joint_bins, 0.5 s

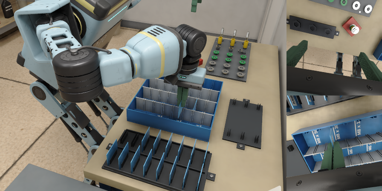R joints 130 50 -96 109 -83 90 -31, 490 -242 107, 0 0 -100, -100 1 0, 1. L joints 149 56 -92 116 -65 102 -118, 419 260 245, -1 0 -100, 0 -100 0, 110. Torso joints 365. Base. Camera 605 -908 631, -27 75 -60, 94 34 0

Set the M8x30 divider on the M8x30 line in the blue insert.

116 128 124 129 116 117 129 0 128 128 128 128 128 128 128 255 128 128 128 128
